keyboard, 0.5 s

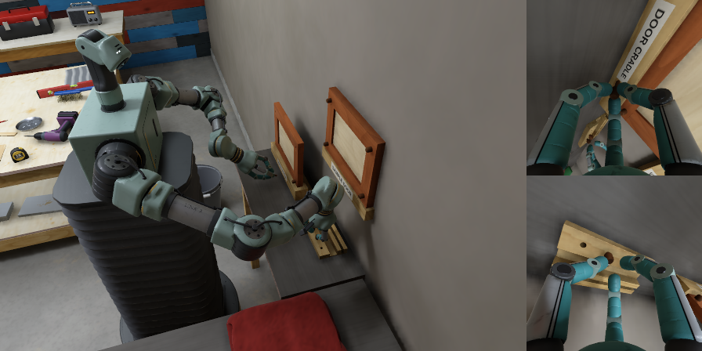R 130 981 842, -6 97 24, -25 -25 93, 20, tips 0 -18 146, 15 8 147, -16 9 147. L -24 985 1150, 75 66 6, 26 -38 89, 9, tips 0 13 146, 10 -6 146, -11 -6 146. Base. Camera 1841, -3 65 76, 100 5 0

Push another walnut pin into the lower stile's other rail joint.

L> a27 r9 w128 i40 e12 l10 x9 thumb 0 -1 -1 index 1 1 0
